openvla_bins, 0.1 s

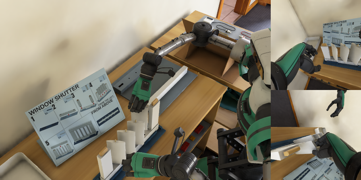R 11 77 1210, -35 68 65, -5 68 -74, 6, tips 14 38 125, 22 60 128, 4 58 128, -13 70 122, -27 73 109. L 11 253 957, -15 38 92, 98 20 7, 44, tips 12 -17 124, 21 -76 126, 4 -77 125, -12 -77 121, -28 -79 109. Base. Camera 1174, 0 -69 -72

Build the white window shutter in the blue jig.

133 130 127 128 126 126 0 128 128 128 128 128 128 128 128 128 128 128 128 128 128 128 128 128 128 128 128 128 118 128 128 128 128 128 128 128 128 128 128 128 128 128 128 128 128 128 128
